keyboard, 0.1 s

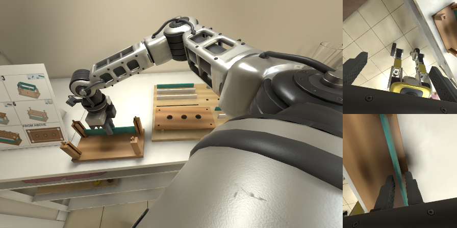R -236 427 305, 0 100 -1, -8 1 100, 20. L -358 80 5, 0 100 0, 65 0 76, 110. Base. Head -49 48. Camera 1333, 0 74 67, 100 0 0

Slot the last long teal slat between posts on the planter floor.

R> d4 r14 w5
